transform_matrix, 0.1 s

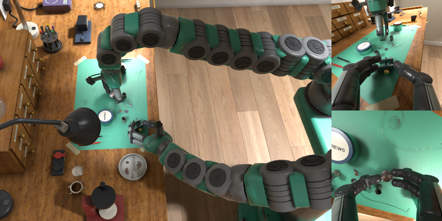R 842 -280 909, 3 0 -100, 36 -93 1, 19, tips 0 -19 129, 12 16 131, -12 17 130. L 762 -138 922, 44 -81 -39, -90 -39 -20, 29, tips 0 23 145, 12 -20 145, -12 -26 147. Camera 789 461 1951, -10 -53 -84, -99 13 3
right matrix: 0.933 0.359 0.035 0.842 0.359 -0.933 -0.002 -0.280 0.032 0.014 -0.999 0.909; gripper: 0.019; thumb: 0.000 -0.019 0.129; index: 0.012 0.016 0.131; middle: -0.012 0.017 0.130
left matrix: -0.013 -0.898 0.440 0.762 -0.440 -0.390 -0.809 -0.138 0.898 -0.204 -0.390 0.922; gripper: 0.029; thumb: 0.000 0.023 0.145; index: 0.012 -0.020 0.145; middle: -0.012 -0.026 0.147

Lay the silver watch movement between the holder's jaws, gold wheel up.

right matrix: 0.936 0.351 0.035 0.834 0.351 -0.936 -0.002 -0.270 0.032 0.014 -0.999 0.931; gripper: 0.004; thumb: 0.000 -0.017 0.128; index: 0.012 0.014 0.129; middle: -0.012 0.014 0.129
left matrix: -0.013 -0.898 0.440 0.762 -0.440 -0.390 -0.809 -0.138 0.898 -0.204 -0.390 0.923; gripper: 0.014; thumb: 0.000 0.020 0.144; index: 0.012 -0.021 0.145; middle: -0.012 -0.020 0.145
